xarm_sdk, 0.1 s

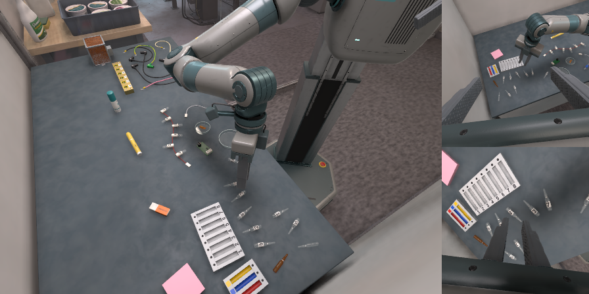R 544 -361 135, 24 3 -97, -96 16 -24, 25. L 462 -70 498, 29 -71 -64, -92 -39 1, 128. Camera 852 -385 652, -62 -7 -78, -14 99 2
right.set_servo_cartesian([544.5, -360.5, 134.5, -166.3, 4.0, -98.5])
right.set_gripper_position(163)
left.set_servo_cartesian([461.8, -69.5, 498.0, 178.8, -49.8, -65.9])
left.set_gripper_position(850)

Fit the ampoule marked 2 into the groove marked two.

right.set_servo_cartesian([580.4, -327.5, 98.0, -171.9, 0.3, -84.6])
left.set_servo_cartesian([461.3, -69.8, 498.2, 178.8, -49.9, -66.0])
